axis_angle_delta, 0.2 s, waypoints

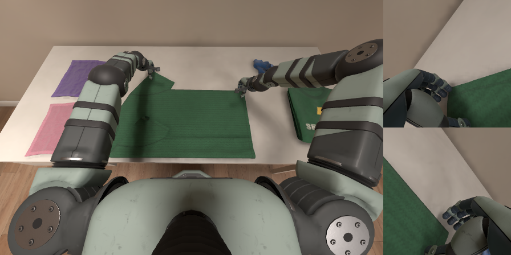R 594 -266 831, 0 0 -100, 100 0 0, 48, tips 13 9 105, 18 70 105, 3 70 105, -11 70 102. L 723 228 828, -1 1 -100, -100 0 1, 48, tips 13 -9 105, 18 -69 106, 3 -70 105, -10 -70 102. Base. Head 0 66. Camera 115 -1 1433, 40 0 -91, 0 -100 0

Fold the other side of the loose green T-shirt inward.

right position: 0.0 0.0 -0.2; gripper: 4.8; thumb: 0.0 -0.1 0.0; index: 0.0 0.1 0.0; middle: 0.1 0.1 0.0; ring: -0.1 0.0 0.1
left position: 0.0 0.0 -0.2; rotation: -0.28 -0.93 -0.26 0.1; gripper: 4.8; thumb: 0.0 0.1 0.0; index: 0.0 0.0 0.0; middle: 0.0 -0.1 0.0; ring: 0.0 0.0 0.0
base: 0.0 0.0 0.0
